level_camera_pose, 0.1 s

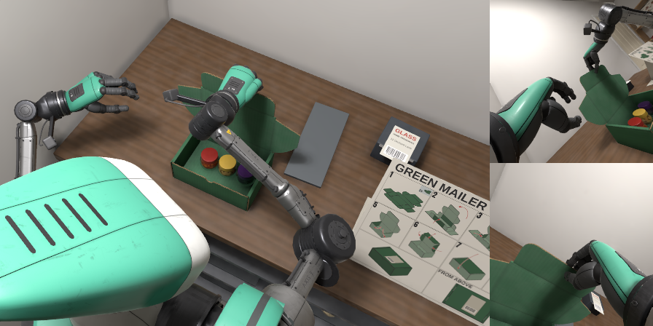R 35 832 707, 23 85 47, 37 -52 77, 0, tips 15 37 124, 24 50 125, 2 50 125, -10 40 63, -21 40 56. L -238 893 709, 78 56 28, -53 83 -18, 37, tips 15 -21 124, 24 -73 125, 6 -72 125, -10 -40 66, -22 -39 60. Base. Camera 1124, 4 85 52, 100 -5 0
R509708427523585547537448577000t500500500i500500500m500500500r500500500l500500500 L440723427578556528447583482037t500500500i500500500m500500500r500500500l500500500 B500500500

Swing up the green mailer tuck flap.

R508709425528577558533436569000t503523490i496487495m503488493r500500499l500500498 Li500501500l501500500
